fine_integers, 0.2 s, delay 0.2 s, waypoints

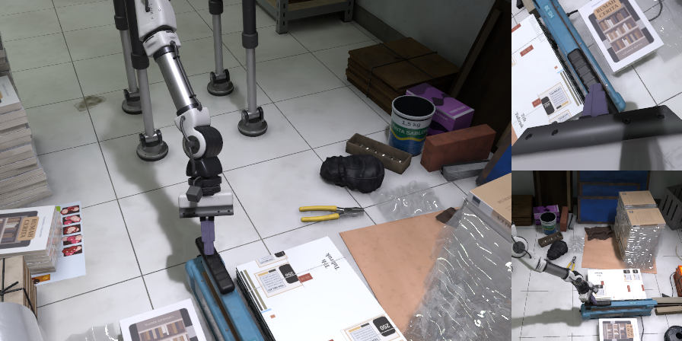R 730 -179 166, 49 -16 -86, -31 -95 0, 0. Camera 1505 -390 1010, -72 30 -62, 38 92 0
72992,-17881,16561,29147,-4662,8071,0

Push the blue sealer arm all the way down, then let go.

72887,-17815,15277,29156,-4665,7962,1000
